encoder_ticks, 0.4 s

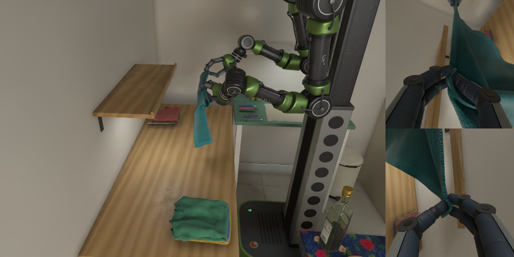R joints -2 -28 142 12 -81 -11, 450 -146 417, 92 30 -26, 27 0 96, 0, tips 0 -10 146, 12 5 147, -12 4 147. L joints 14 -15 130 41 -101 -46, 452 110 416, 60 -78 -18, -28 0 -96, 0, tips 0 7 145, 12 -4 146, -12 -5 147. Torso joints 843. Base. Camera 398 1243 891, 8 -86 -51, -100 -9 -1
2022,1726,3669,2189,1126,1919,0,0,-10,146,12,5,147,-12,4,147,2205,1873,3530,2514,898,1525,0,0,7,145,12,-4,146,-12,-5,147,843,0,0,2048

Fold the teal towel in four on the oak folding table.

2011,1767,3613,2162,1161,1935,0,0,16,131,12,-16,136,-12,-17,136,2188,1920,3468,2497,928,1484,0,0,-18,131,12,14,137,-12,16,136,843,0,0,2048
